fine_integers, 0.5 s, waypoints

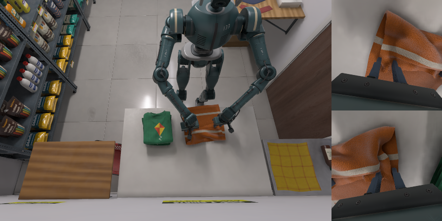R 563 -126 22, -1 7 -100, 14 -99 -7, 31. L 535 71 21, 1 -7 -100, 15 -99 7, 30. Base. Camera 920 -268 1182, -40 -1 -92, 1 100 -2
56286,-12617,2229,-30626,-2211,14,3064,53486,7088,2053,30655,2300,32,2972,0,0,0

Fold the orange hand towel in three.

56504,-13800,2160,-30668,-2236,73,2988,53456,7986,1784,30676,2310,19,2992,4,-7,-1
